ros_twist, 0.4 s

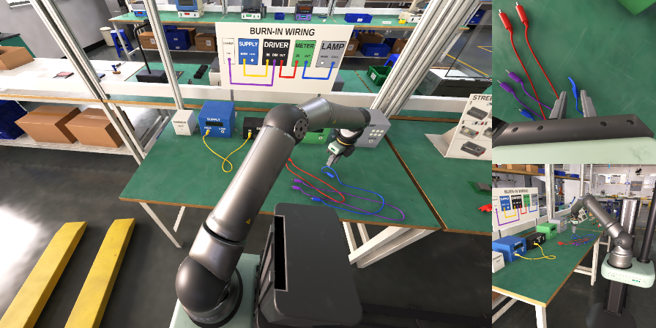R -379 -505 80, 2 -4 -100, -79 -61 1, 26. Base. Head -84 48. Camera -59 71 660, 7 -67 -74, -99 -10 0

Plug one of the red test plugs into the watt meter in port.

twist: {linear: {x: 0.268, y: -0.110, z: 0.010}, angular: {x: -0.25, y: -0.23, z: 0.38}}
gripper: {position: 0.026}
cmd_vel: {linear: {x: 0.000, y: 0.000}, angular: {z: 0.000}}
head: {pan: 0.00, tilt: 0.00}
